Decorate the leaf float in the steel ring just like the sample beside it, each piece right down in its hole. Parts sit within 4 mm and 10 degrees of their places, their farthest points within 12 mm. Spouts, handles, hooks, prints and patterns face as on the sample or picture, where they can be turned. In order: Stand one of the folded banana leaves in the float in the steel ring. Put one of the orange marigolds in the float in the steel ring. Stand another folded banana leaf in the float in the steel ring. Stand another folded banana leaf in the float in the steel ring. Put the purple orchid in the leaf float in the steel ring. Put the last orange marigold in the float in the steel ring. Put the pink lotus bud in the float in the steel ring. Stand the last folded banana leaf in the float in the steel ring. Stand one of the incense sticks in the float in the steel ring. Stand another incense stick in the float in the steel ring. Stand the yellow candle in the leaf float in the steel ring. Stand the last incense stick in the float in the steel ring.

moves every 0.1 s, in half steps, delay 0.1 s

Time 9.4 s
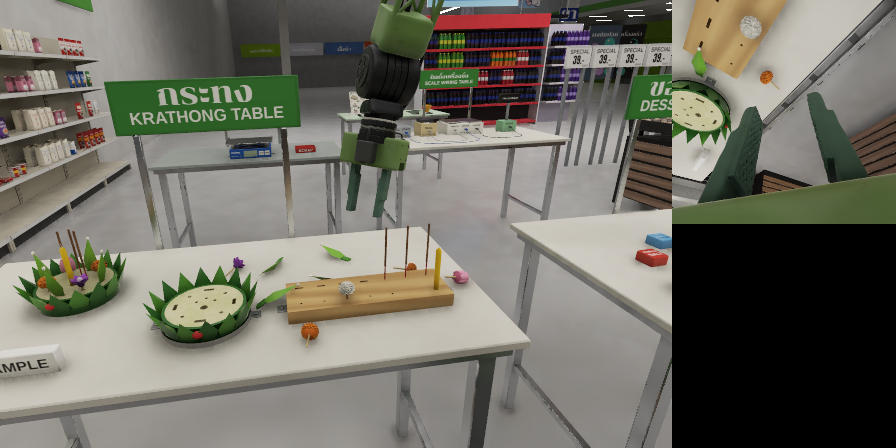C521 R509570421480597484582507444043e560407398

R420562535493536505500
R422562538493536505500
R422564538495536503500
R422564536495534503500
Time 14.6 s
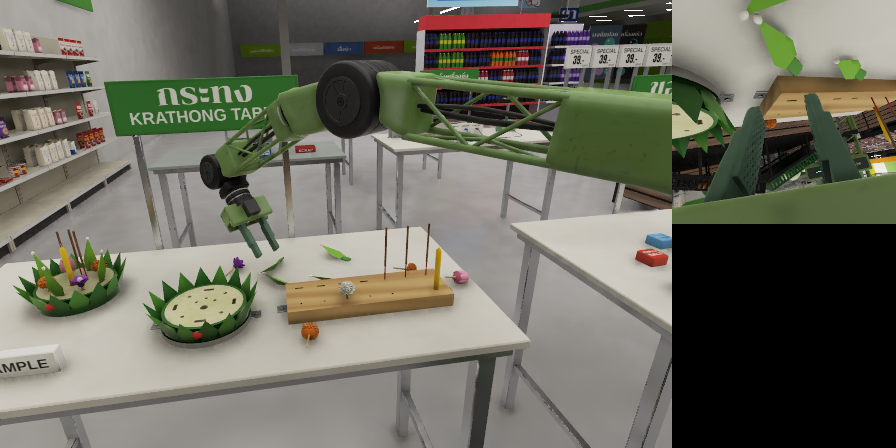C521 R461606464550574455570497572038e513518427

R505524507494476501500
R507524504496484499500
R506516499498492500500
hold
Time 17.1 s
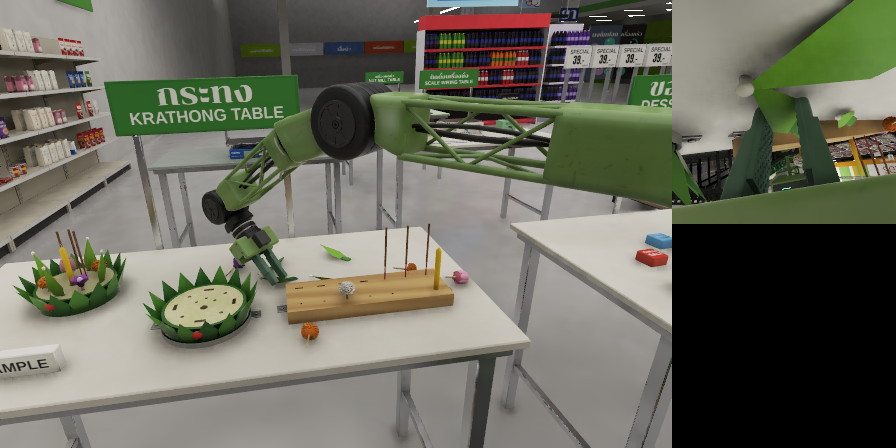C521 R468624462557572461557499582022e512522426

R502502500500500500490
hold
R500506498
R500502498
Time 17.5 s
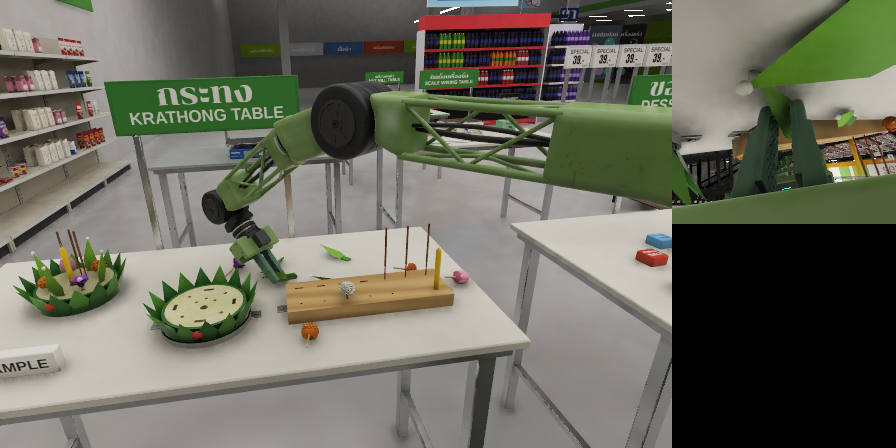C521 R468624462557572461557499582013e512522426

R500498498
R500494498498500500496
R500496500
R500500502500500500500
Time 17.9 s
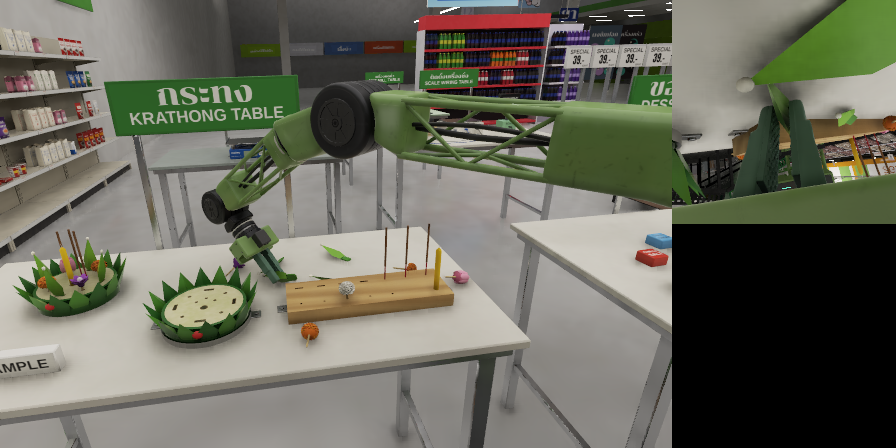C521 R468624461557572460557500582011e512522426

hold
R500492500
R500484500
R500472500
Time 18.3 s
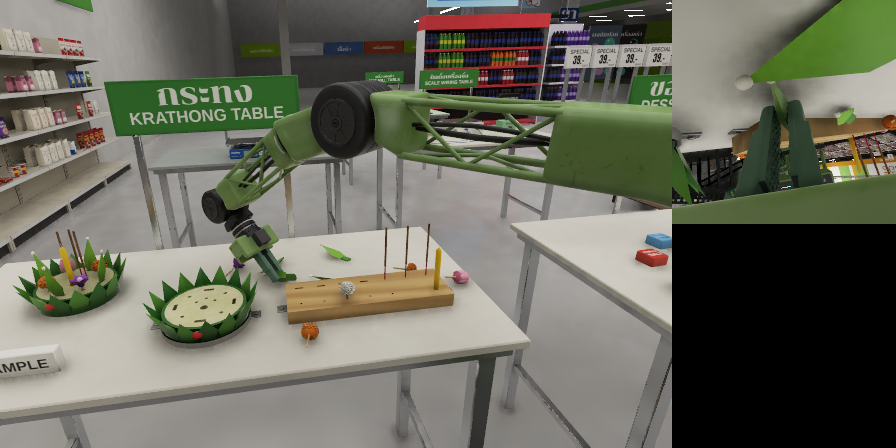C521 R468623462557572461557500582010e512520425

R500462500
R500464500
hold
R500498500
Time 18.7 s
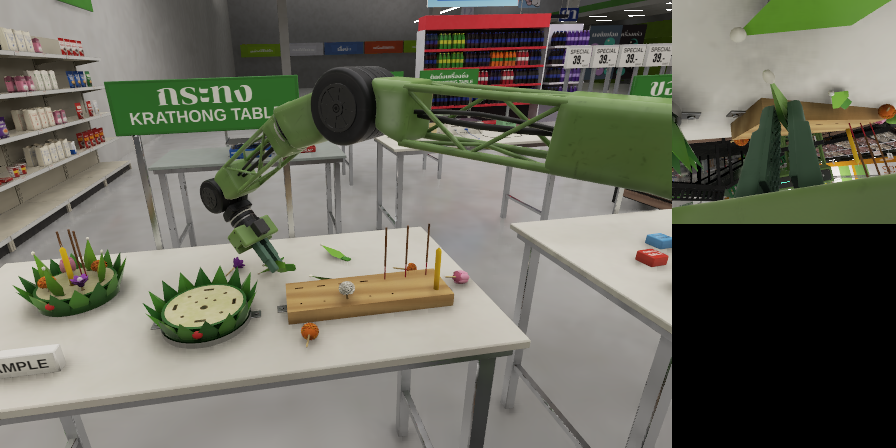C521 R468616462557572461557500582010e512515425

hold
hold
hold
R495476497501498506500
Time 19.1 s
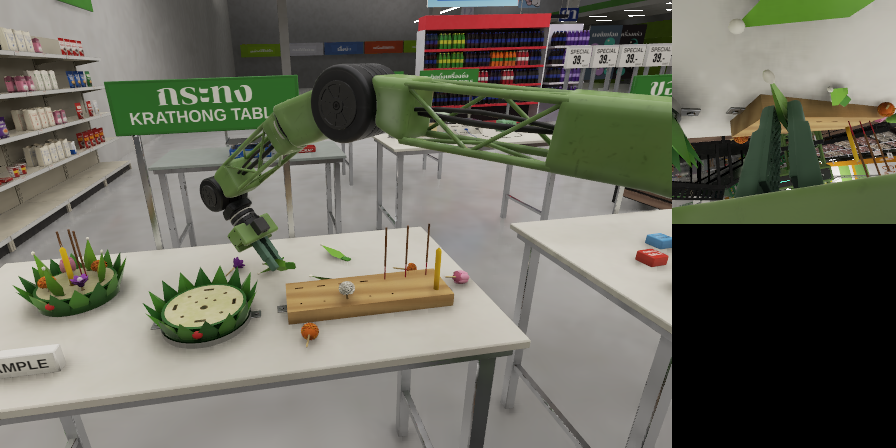C521 R468616462557572461557500582010e512515425

R489450495501496515500
R482438490503496525500
R474452488505494532500
R468458487506492536500
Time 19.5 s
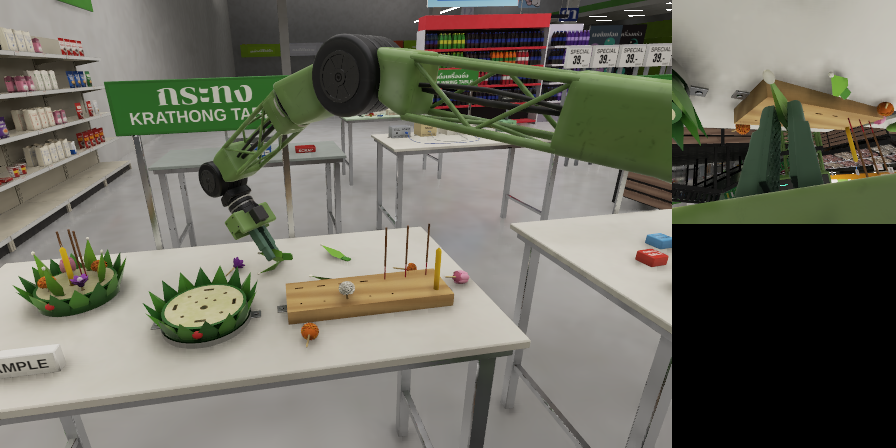C521 R465606460548580463554506584009e515495422

R467464484506492538500
R468472487504494538500
R468476487504494538500
R466480486506492538500
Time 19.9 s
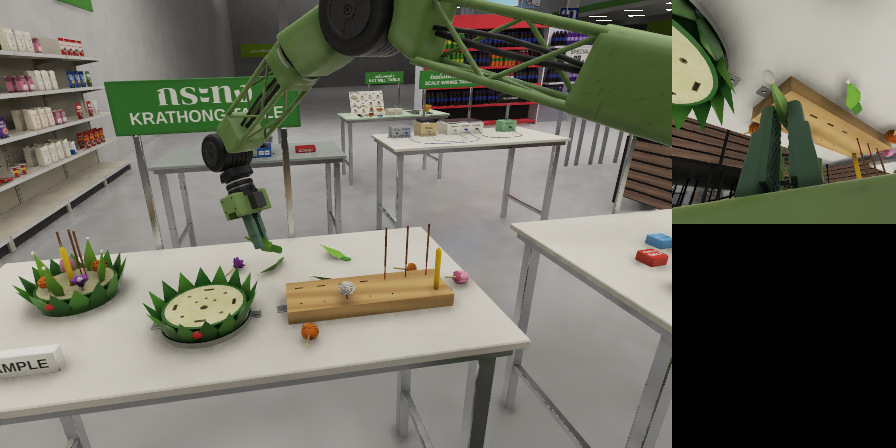C521 R457599457522592469545518587009e519475419

R467480484506492538500
R469482485506492536500
R468484487504492536500
R467486484504492538500
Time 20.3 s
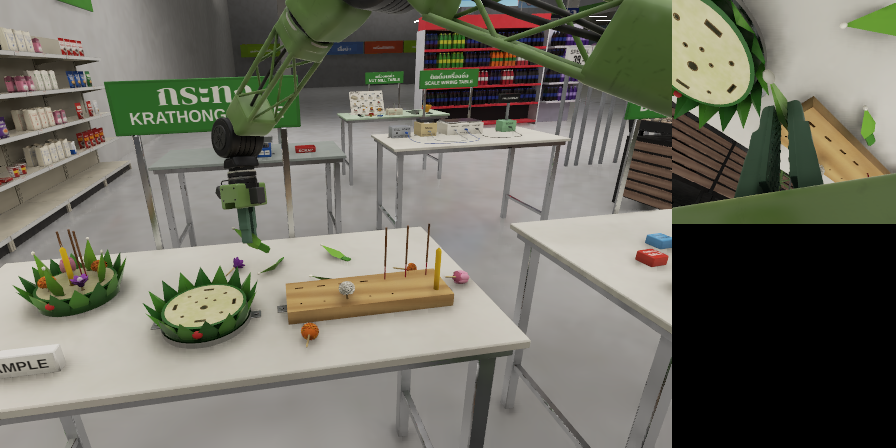C521 R450595454501597474535524591009e523462415

R469488485504494538500
R469488485504494538500
R467490484504492538500
R467492484506492538500
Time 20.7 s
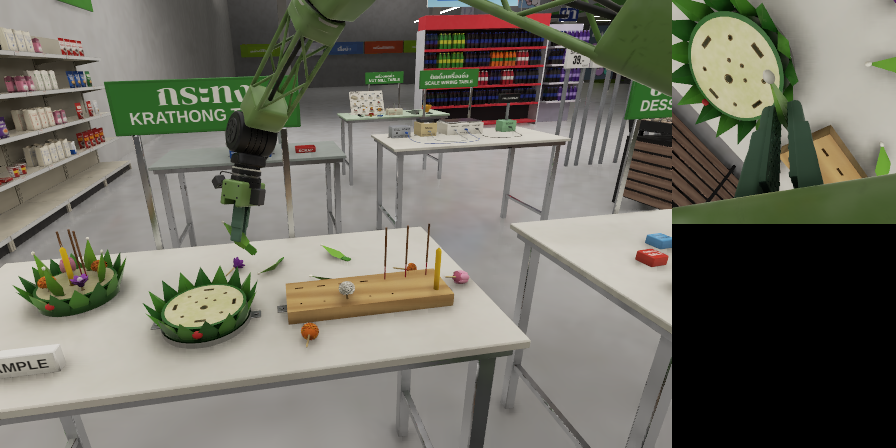C521 R443593450475594476522530593009e527454414

R469492485506492538500
R471494485504492536500
R471496485503494533500
R471500485503494533500
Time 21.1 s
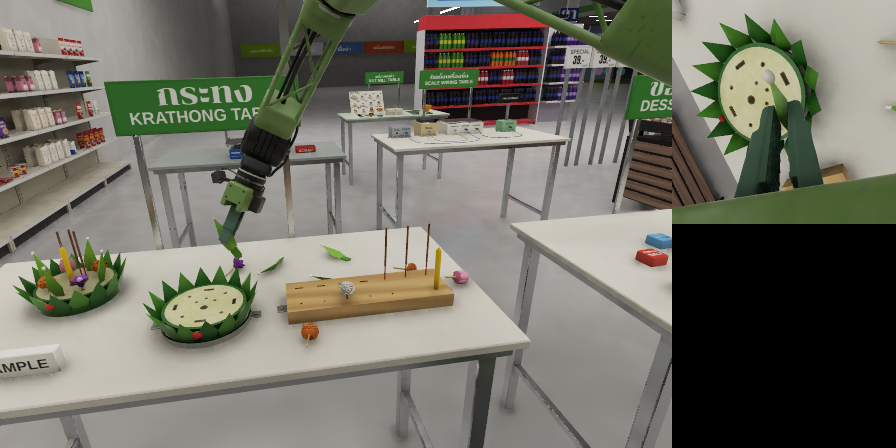C521 R436591447452585478508530595009e529452414

R471500485505492534500
R471504485504492536500
R471508483504492538500
R471518485504492536500
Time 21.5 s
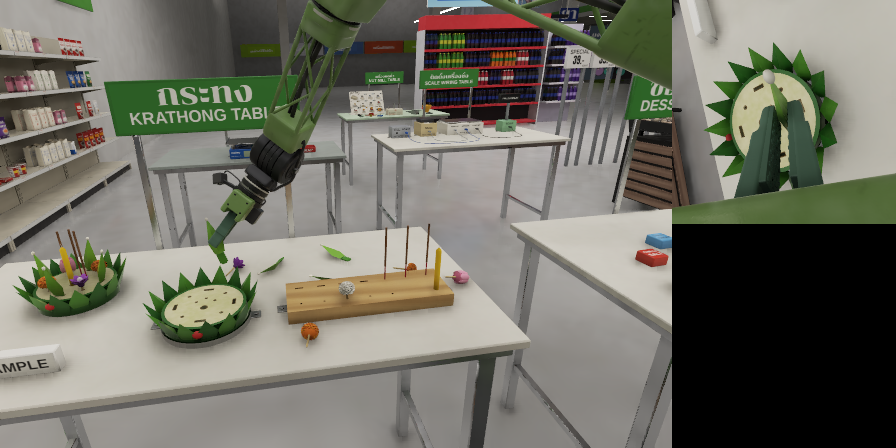C521 R430592443433570477496527596009e527456416

R472524486505494534500
R478532487504496528500
R487540493502496519500
R493530496502498511500
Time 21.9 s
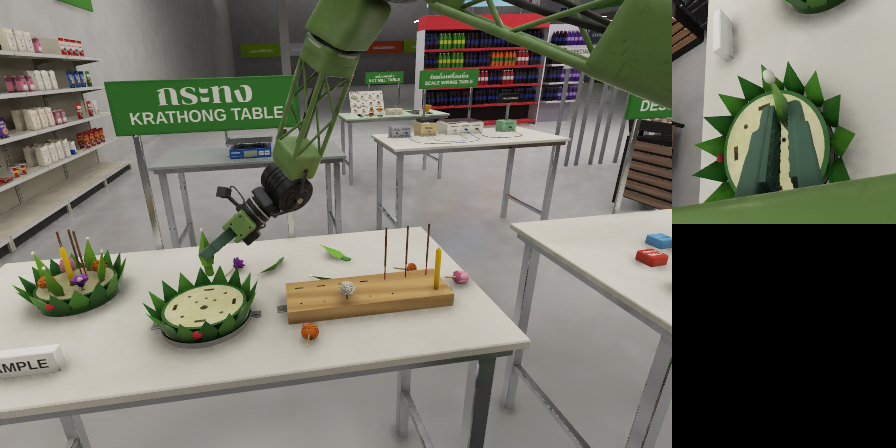C521 R425598441420555476486522597009e524467419

R498514500
hold
R500500500
hold
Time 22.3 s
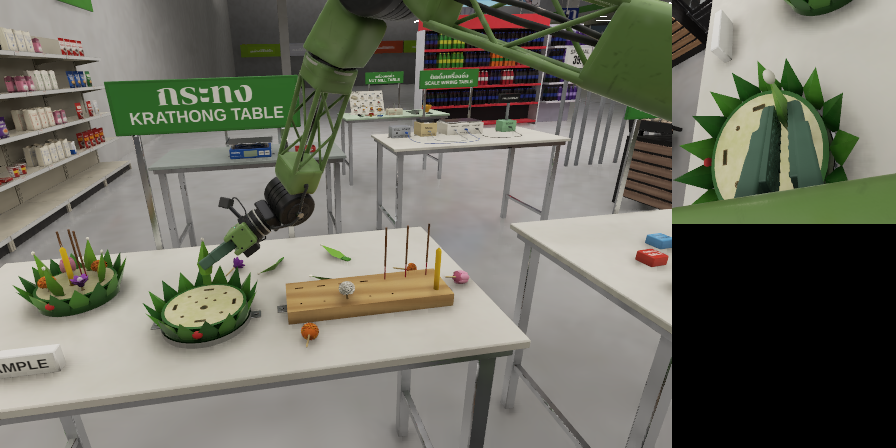C521 R424601441418552476485521597009e523468419

R500504500500500502500
R500512502499502504500
R500518502499502504500
R500516500
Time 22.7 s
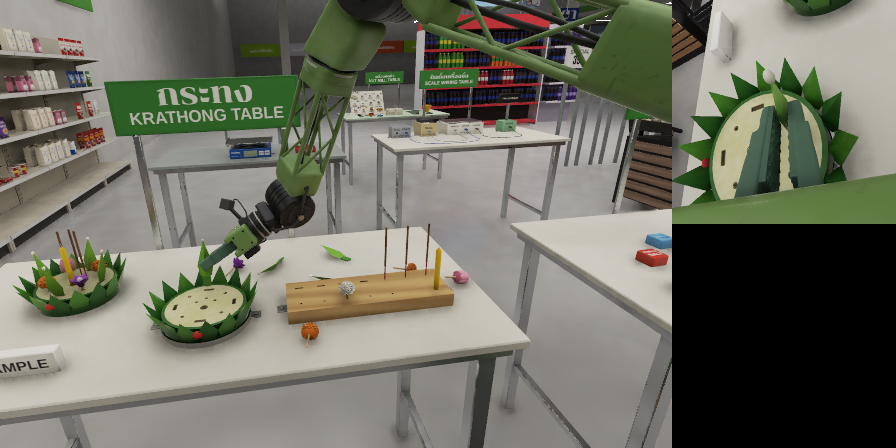C521 R424603441417551476485521597009e522471420

R500512500
R500512500
R500510500
hold
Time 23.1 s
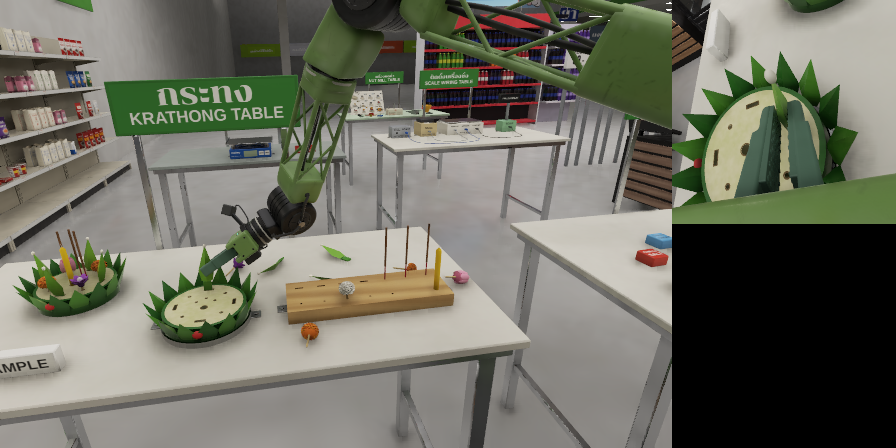C521 R424605441417550476485521597010e522473421

hold
hold
R498502498500500500506
R497502497500500500497
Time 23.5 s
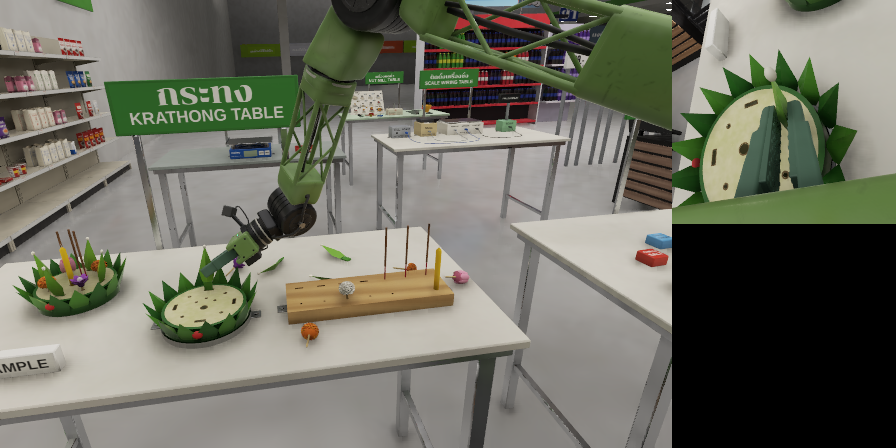C521 R424605441417550476485521597012e522473421

R496500499500500500496
hold
hold
R500502500
R500512500
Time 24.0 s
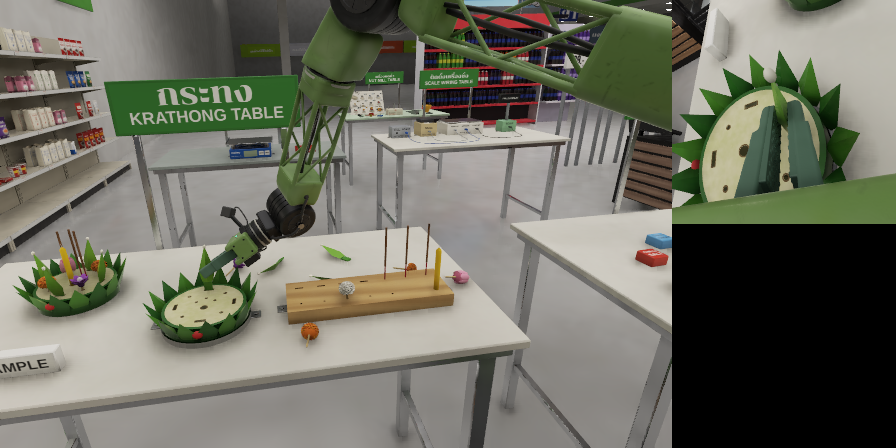C521 R424606441417550476485521597009e521473420

R500522500
R500532500
R500532500
R500522500
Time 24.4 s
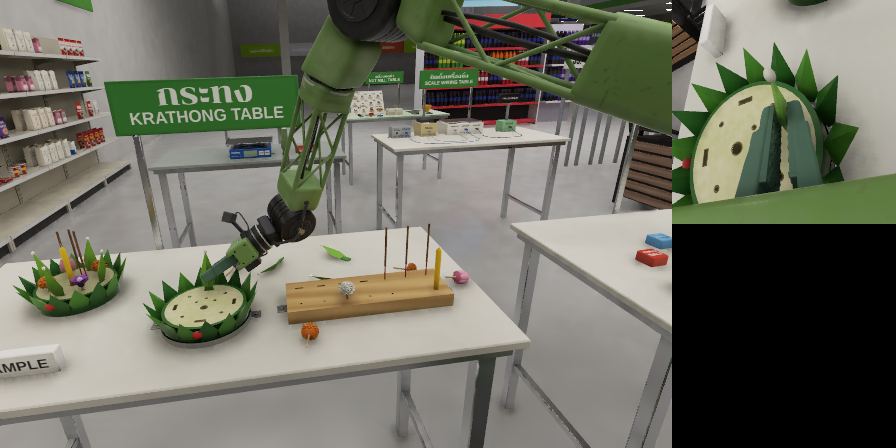C521 R424610441417550476485521597009e520477421

hold
hold
R500506500500500498511
hold
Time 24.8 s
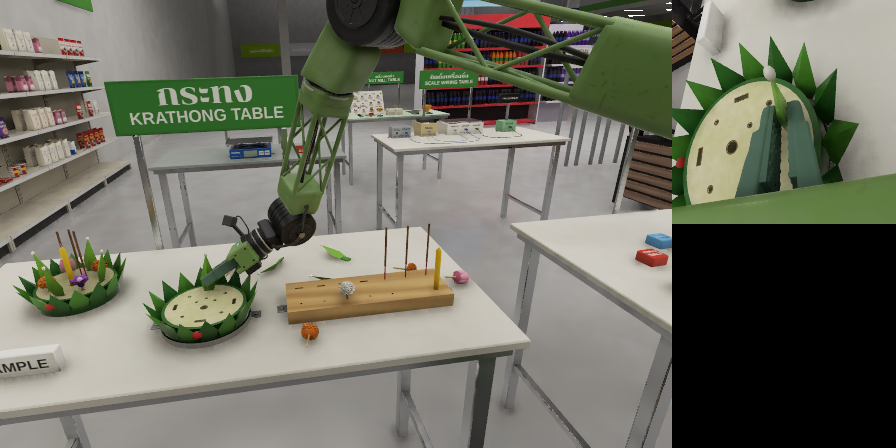C521 R424611441417550476485521597009e520478421

hold
hold
hold
hold
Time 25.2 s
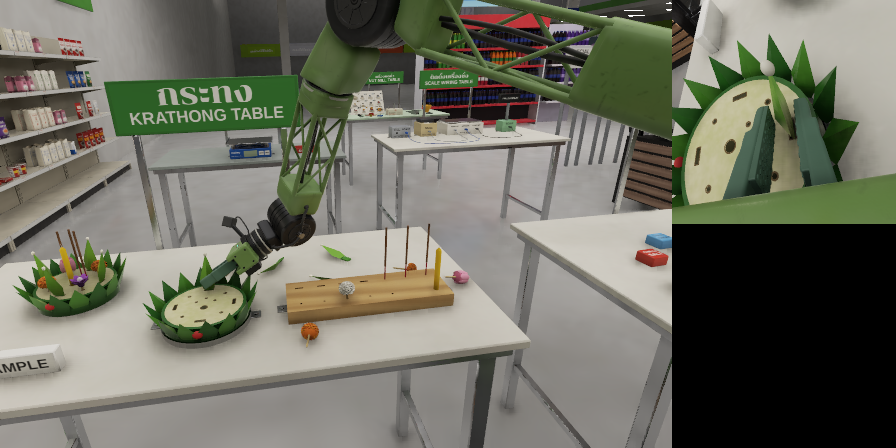C521 R424611441417551476485521597020e520478421

R507488504
R515474507
R526460512
R534452514498500500500
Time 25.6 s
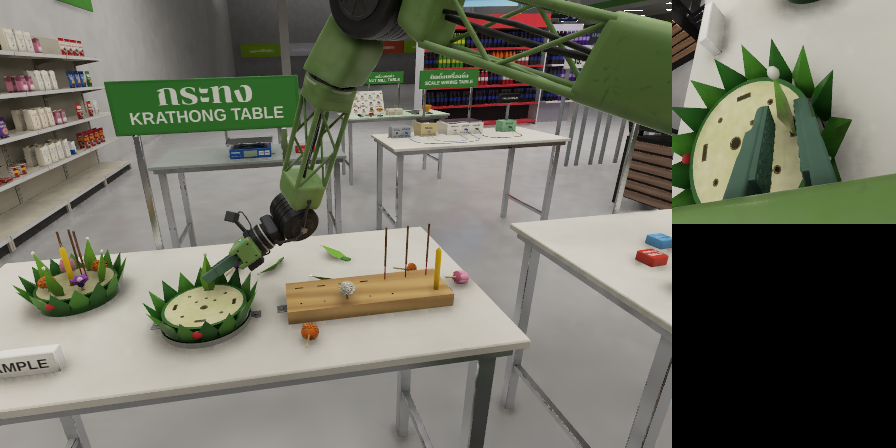C521 R427606442417550476485521597020e523473422

R542452512494506492500
R548460505487514483500
R546474494485516476500
R541488489483518474500
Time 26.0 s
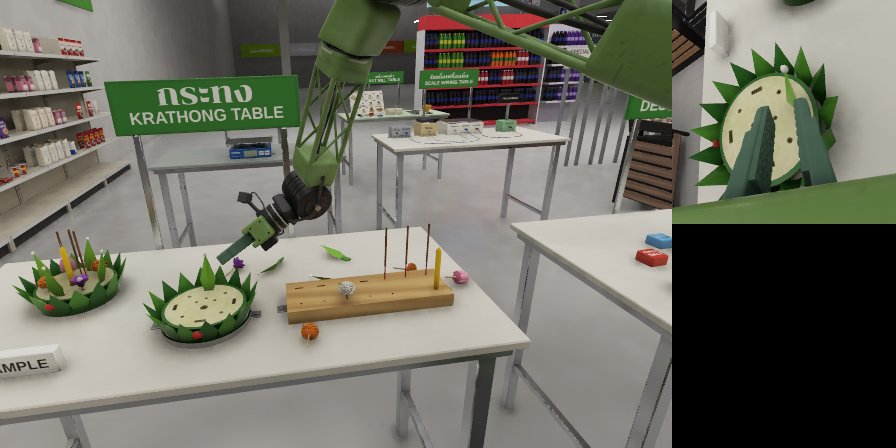C521 R437598443421557479496530595020e529460421

R538496488481520473500
R536498486481518473529
R534500487481518473500
R534502485481520473500
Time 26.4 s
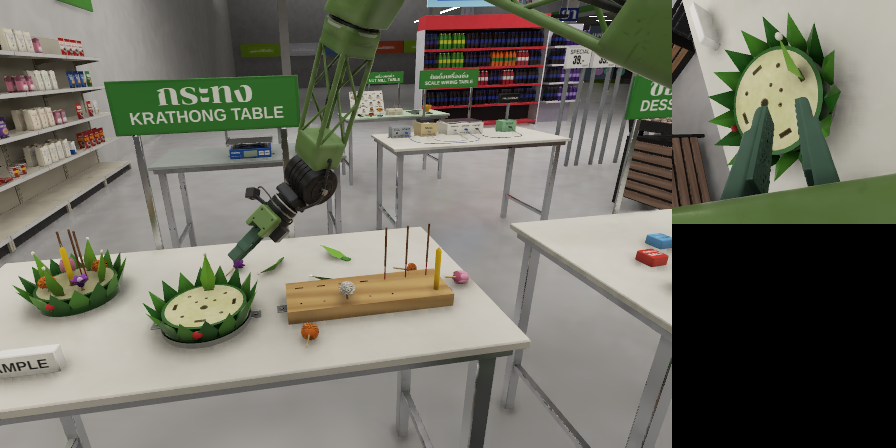C521 R446597440432571481520543588040e532452417

R535502483481520475500
R535500483481518475500
R534504485481518473500
R535504483481518473500
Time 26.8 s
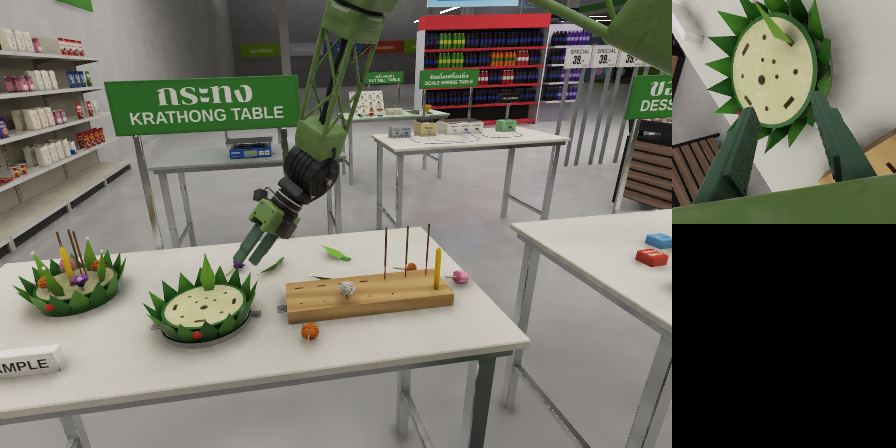C521 R452598437442579479538549578049e533447414

R535504481481518473500
R535504483481520473500
R533506481481520473500
R533506481481518473500
